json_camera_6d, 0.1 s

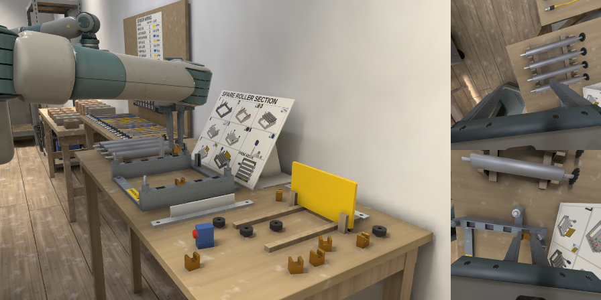R -173 -20 1241, 0 97 24, 85 -12 51, 23. L -499 -209 1350, 0 97 24, 91 -10 40, 128. Base. Camera 375, 1 -97 -24
{"right": {"position": [-0.173, -0.020, 1.241], "rotation": [-0.521, -0.203, 0.829, 0.854, -0.120, 0.507], "gripper": 0.023}, "left": {"position": [-0.499, -0.209, 1.350], "rotation": [-0.410, -0.223, 0.884, 0.912, -0.096, 0.399], "gripper": 0.128}, "base": [0.000, 0.000, 0.000]}

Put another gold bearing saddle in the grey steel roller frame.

{"right": {"position": [-0.173, -0.016, 1.242], "rotation": [-0.522, -0.207, 0.828, 0.853, -0.120, 0.508], "gripper": 0.011}, "left": {"position": [-0.498, -0.209, 1.349], "rotation": [-0.410, -0.224, 0.884, 0.912, -0.096, 0.398], "gripper": 0.128}, "base": [0.000, 0.000, 0.000]}
